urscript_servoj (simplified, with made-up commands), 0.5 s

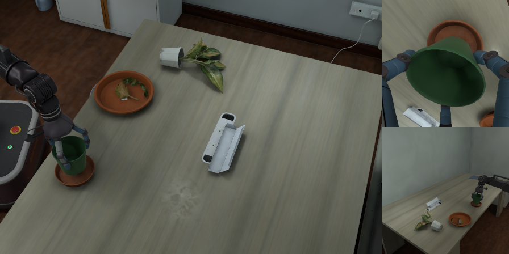R joints 38 124 124 0 -75 -132, 643 -465 104, 21 -17 -96, -4 98 -18, 91, tips 0 -55 146, 46 27 146, -44 26 146. Torso joints 523. Camera 1061 -1453 1389, -3 65 -76, 100 4 0
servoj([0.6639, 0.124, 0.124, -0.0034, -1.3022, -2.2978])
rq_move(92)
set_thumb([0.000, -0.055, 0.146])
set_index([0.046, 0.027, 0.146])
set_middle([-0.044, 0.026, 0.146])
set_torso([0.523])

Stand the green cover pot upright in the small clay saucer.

servoj([0.6651, 0.124, 0.124, 0.0000, -1.3009, -2.2978])
rq_move(119)
set_thumb([0.000, -0.048, 0.147])
set_index([0.033, 0.021, 0.145])
set_middle([-0.031, 0.019, 0.145])
set_torso([0.502])
